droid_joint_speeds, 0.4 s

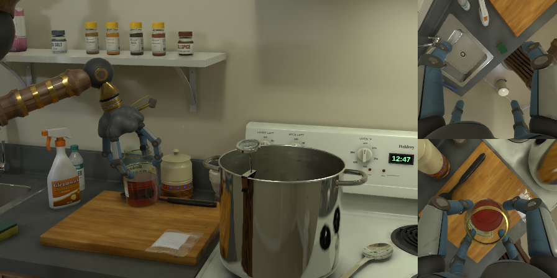R joints -64 57 87 119 118 87 -49, 633 -277 209, 21 -27 -94, -98 -1 -21, 90, tips 0 -56 179, 57 3 178, -1 54 178, -55 0 179. L joints 51 106 -72 112 -68 100 -25, 589 201 544, 0 0 -100, 0 -100 0, 195, tips 0 110 179, 110 0 179, 0 -110 179, -110 0 179. Torso joints 551. Camera -671 -892 651, 92 29 -25, 29 -96 -1

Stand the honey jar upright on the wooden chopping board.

[-0.09, -0.10, 0.18, -0.10, 0.17, -0.15, 0.13, 0.61, 0.000, 0.000, 0.000, 0.000, 0.000, 0.000, 0.000, 0.000, 0.000, 0.000, 0.000, 0.000, 0.00, 0.00, 0.00, 0.00, 0.00, 0.00, 0.00, 0.00, 0.000, 0.000, 0.000, 0.000, 0.000, 0.000, 0.000, 0.000, 0.000, 0.000, 0.000, 0.000, 0.000]
